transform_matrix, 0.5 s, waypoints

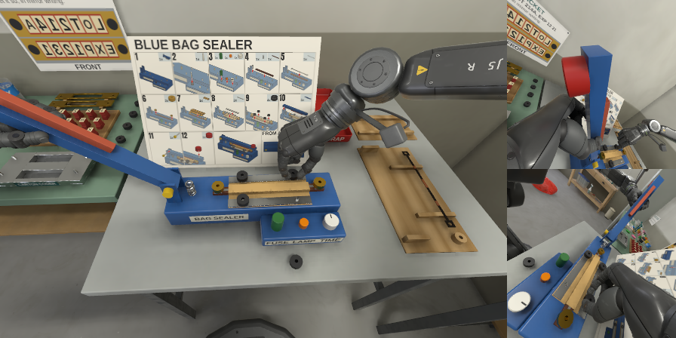R 445 -115 87, -1 0 -100, -7 100 0, 3, tips 18 34 124, 16 60 125, 7 44 67, -10 42 60, -21 40 54. L 430 269 243, -3 -99 -17, -100 3 0, 16, tips 15 -24 124, 15 -66 126, 6 -45 62, -10 -43 55, -22 -41 51. Base. Head -4 40. Camera 163 -5 447, 64 -6 -77, -7 -100 1
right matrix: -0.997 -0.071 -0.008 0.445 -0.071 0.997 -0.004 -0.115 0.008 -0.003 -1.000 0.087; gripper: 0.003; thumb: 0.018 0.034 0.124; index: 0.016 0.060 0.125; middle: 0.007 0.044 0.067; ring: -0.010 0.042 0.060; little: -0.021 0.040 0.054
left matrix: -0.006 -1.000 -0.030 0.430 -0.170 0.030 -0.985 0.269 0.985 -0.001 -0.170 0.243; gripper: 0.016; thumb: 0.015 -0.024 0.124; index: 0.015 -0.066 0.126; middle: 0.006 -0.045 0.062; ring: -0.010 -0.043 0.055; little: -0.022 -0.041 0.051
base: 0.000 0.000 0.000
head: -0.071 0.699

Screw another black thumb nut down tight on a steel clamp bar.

right matrix: -0.998 -0.059 0.001 0.450 -0.059 0.998 0.006 -0.116 -0.001 0.006 -1.000 0.086; gripper: 0.000; thumb: 0.016 0.036 0.122; index: 0.016 0.056 0.124; ring: -0.010 0.042 0.059; little: -0.021 0.040 0.053
left matrix: -0.003 -1.000 -0.030 0.432 -0.170 0.030 -0.985 0.270 0.986 0.002 -0.170 0.243; gripper: 0.001; thumb: 0.018 -0.039 0.120; index: 0.017 -0.051 0.122; little: -0.021 -0.041 0.051
